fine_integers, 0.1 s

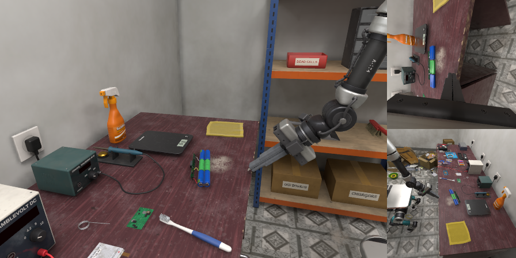R 595 -200 28, 74 0 -67, -67 -1 -74, 0. Camera 576 486 440, 27 -88 -39, -96 -29 -3
59451,-19968,2831,-17355,17248,-7628,20

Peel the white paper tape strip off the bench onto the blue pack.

62924,-20440,5341,-18729,17471,-6435,0
